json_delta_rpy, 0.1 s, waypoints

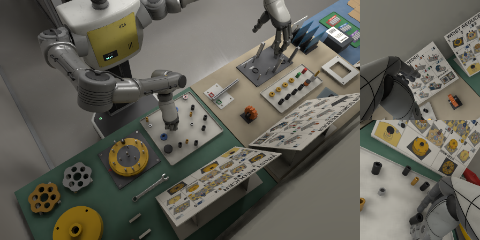R 519 25 29, 0 0 -100, 93 -36 0, 15, tips 15 29 134, 16 73 136, 7 47 80, -11 44 71. L 591 382 405, 0 0 -100, -100 0 0, 104, tips 9 10 133, 25 -112 135, 7 -113 135, -11 -113 131. Base. Camera 915 -279 1025, -35 31 -88, 60 80 4

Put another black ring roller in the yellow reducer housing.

{"right": {"position": {"x": 0.8, "y": -0.5, "z": 0.4}, "rotation": {"roll": 0.0, "pitch": 0.1, "yaw": 0.9}, "grip": 0.09, "thumb": {"thumb_x": 1.0, "thumb_y": 4.0, "thumb_z": 0.0}, "index": {"index_x": 0.0, "index_y": -5.0, "index_z": 0.0}, "middle": {"middle_x": -0.1, "middle_y": 0.1, "middle_z": 0.2}, "ring": {"ring_x": 0.0, "ring_y": 0.2, "ring_z": -0.3}}, "left": {"position": {"x": -0.3, "y": -0.6, "z": 0.3}, "rotation": {"roll": 0.0, "pitch": -0.1, "yaw": 0.0}}, "base": {"forward": 0.8, "left": 0.3, "turn_left": 0.0}}
